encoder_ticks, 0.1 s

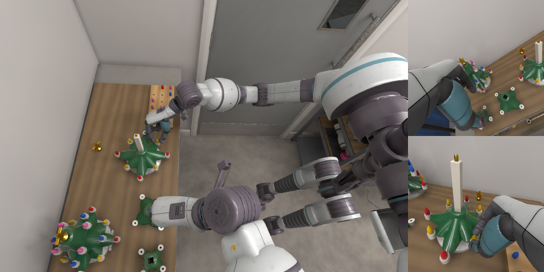R joints 25 34 -6 113 37 -74 40, 672 -275 90, 9 41 -91, 98 -21 0, 4, tips 22 41 154, 24 74 155, 9 56 79. L joints 117 47 -96 124 63 -78 77, 621 83 335, 0 0 -100, -100 9 0, 35, tips 22 -20 153, 22 -96 154, 8 -55 93. Torso joints 539. Base. Camera 614 178 995, -14 -44 -88, -99 12 10
2335,2432,1978,3334,2469,1211,2504,4,22,41,154,24,74,155,9,56,79,3376,2580,951,3464,2767,1166,2922,35,22,-20,153,22,-96,154,8,-55,93,539,0,0,2048

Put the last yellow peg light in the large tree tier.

2335,2432,1978,3334,2469,1212,2504,10,22,36,154,23,79,155,9,56,79,3376,2580,951,3464,2767,1166,2922,35,21,-19,153,22,-96,154,8,-55,93,540,0,0,2048
